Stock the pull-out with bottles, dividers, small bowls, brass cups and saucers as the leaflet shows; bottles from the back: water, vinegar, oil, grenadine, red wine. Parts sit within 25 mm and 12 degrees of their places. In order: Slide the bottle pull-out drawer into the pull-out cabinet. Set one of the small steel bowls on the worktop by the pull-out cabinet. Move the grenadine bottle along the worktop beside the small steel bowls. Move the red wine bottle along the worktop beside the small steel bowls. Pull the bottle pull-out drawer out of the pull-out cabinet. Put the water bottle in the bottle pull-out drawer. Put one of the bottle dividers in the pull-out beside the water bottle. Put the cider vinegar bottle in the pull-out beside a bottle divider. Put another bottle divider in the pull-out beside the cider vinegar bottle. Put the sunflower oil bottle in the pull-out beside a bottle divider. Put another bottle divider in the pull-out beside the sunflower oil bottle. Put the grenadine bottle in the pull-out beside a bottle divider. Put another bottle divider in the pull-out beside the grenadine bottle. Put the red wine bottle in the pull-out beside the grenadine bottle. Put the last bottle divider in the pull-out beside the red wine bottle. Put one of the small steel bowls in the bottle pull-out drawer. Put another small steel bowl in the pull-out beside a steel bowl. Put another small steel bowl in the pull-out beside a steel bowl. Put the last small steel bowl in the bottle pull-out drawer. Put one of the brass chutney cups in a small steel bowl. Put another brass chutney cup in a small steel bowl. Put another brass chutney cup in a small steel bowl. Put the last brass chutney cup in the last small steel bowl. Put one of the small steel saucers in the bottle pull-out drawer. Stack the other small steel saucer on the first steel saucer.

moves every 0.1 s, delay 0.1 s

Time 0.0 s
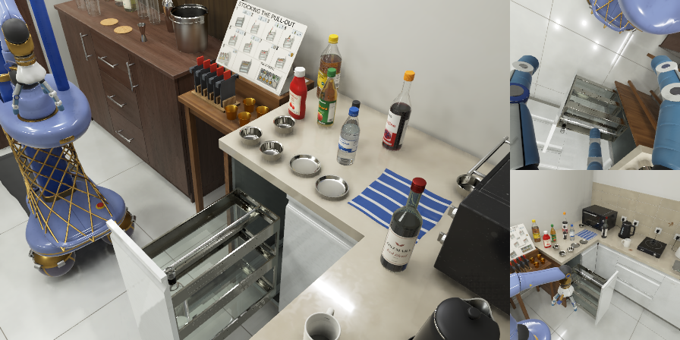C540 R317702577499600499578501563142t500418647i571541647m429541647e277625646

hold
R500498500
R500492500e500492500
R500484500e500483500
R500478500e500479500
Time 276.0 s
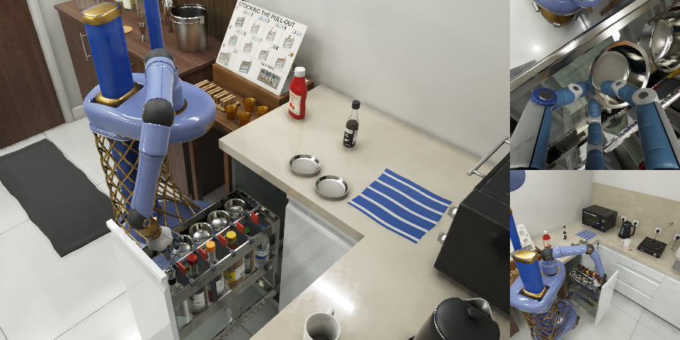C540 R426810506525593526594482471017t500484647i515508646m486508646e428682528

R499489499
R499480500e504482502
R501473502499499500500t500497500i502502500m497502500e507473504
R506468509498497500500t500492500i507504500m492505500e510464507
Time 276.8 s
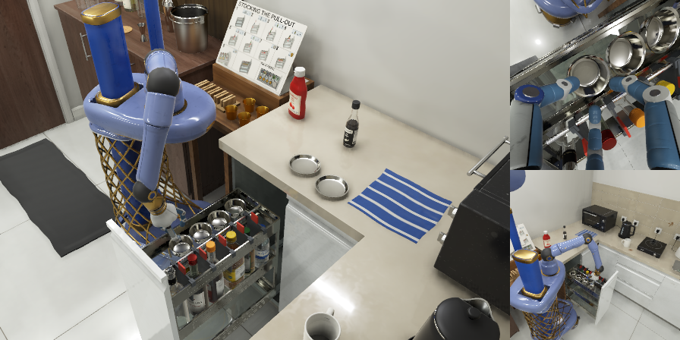C540 R431788515523595521596482478049t500467647i528516647m472516647e434659533

R525464534498493501500t500491500
R525464535498494501500
R525464535498494501500m498501500e516460534
R525463534498493501500e516462538
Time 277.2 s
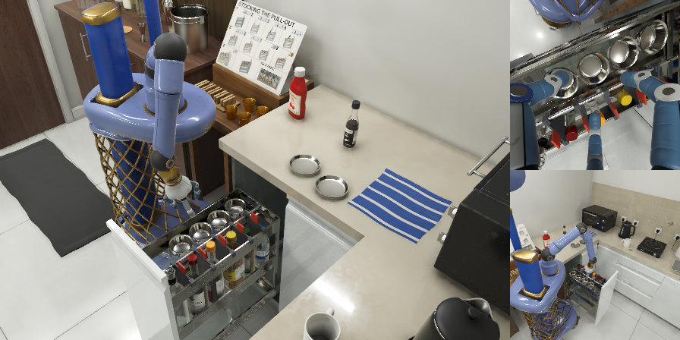C540 R442773529519596518598482488073t500455647i539522647m462522647e440639544

R526464534498493501500e513463541
R526464535498493501500e511465544
R525464535498493501500e508467547
R527467535497492501500e505471548
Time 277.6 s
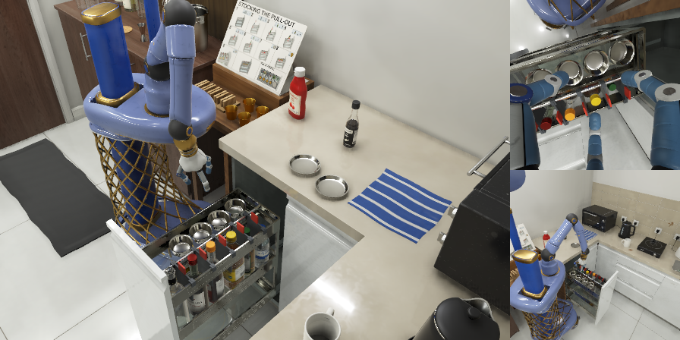C540 R455754546516598515599484501074t500455647i539523647m461522647e446618568

R529470536497491501500
R532474536497489502500
R534477537496488502500
R536479538496487502500
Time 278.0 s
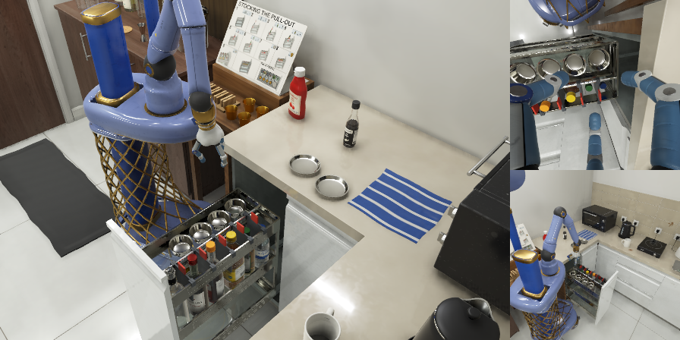C540 R467744560512599511598487515074t500455647i539523647m461522647e447610584

R536480538496487502500
R536481538496487502500
R535481539496487503500
R532483540497488503500
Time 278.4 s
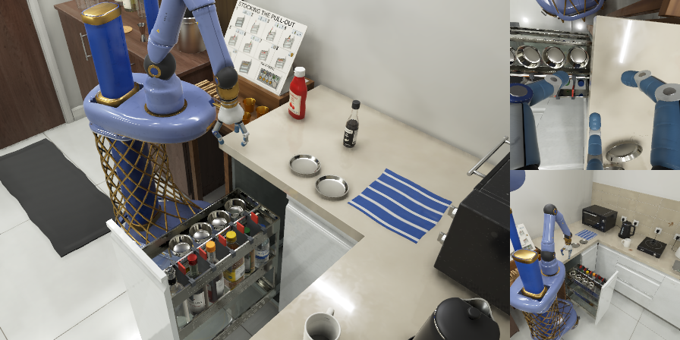C540 R482735576506600506593492535074t500455647i539523647m461522647e445606601

R528487541497489502500
R518493544498492501500
R508500547499495501500
R498506550
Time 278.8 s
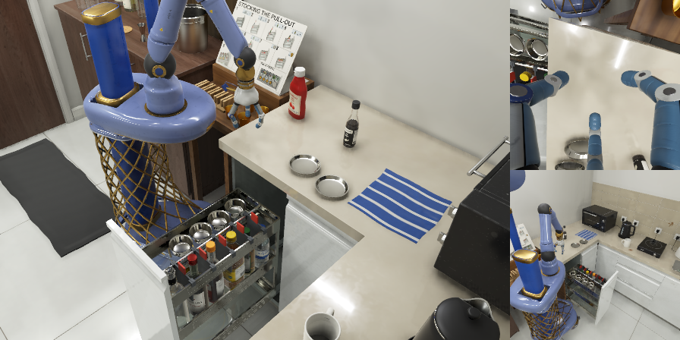C540 R493731595502600501588497548074t500455647i539523647m461522647e444605611

R493511552500499501500
R490512553
R489513553
R489513552e504505525
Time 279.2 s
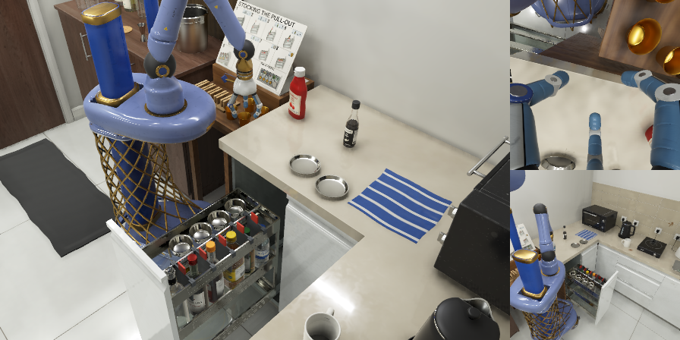C540 R490735618501600500587499550074t500455647i539523647m461522647e445605618

R490514549500500501500e505507527
R492517542e509509524
R493520533
R496519520
